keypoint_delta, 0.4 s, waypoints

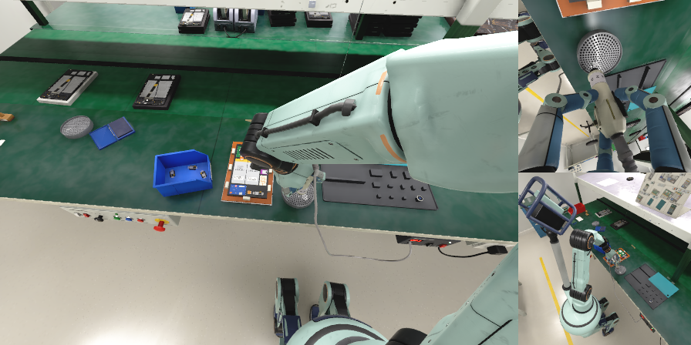R 120 496 287, 43 88 21, 58 -45 67, 30, tips 0 -19 144, 20 13 145, -22 14 145. Base. Head 5 58. Camera 636, 0 85 53, 100 0 0

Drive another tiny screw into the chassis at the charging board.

R340491515509493509492506490t500528483i462477468m539473466 B500500500
